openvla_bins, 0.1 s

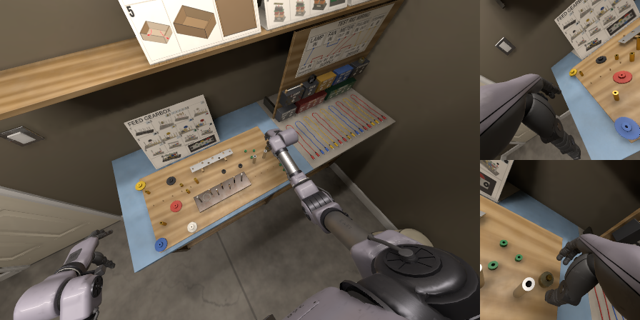R 174 -96 938, -1 47 88, -25 -86 45, 62, tips 15 8 125, 24 86 125, 5 86 125, -14 86 121, -36 85 109. L -476 323 581, 0 47 88, 49 77 -41, 96, tips 15 12 123, 26 -105 124, 5 -106 125, -16 -106 122, -40 -102 103. Base. Head -29 62. Camera 871, 0 -47 -88

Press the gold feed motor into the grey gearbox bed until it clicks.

127 131 138 128 128 128 141 128 129 128 127 126 128 128 127 128 128 127 128 128 127 128 128 128 128 128 128 128 255 128 128 128 128 128 128 128 128 128 128 128 128 128 128 128 128 128 128 128 128
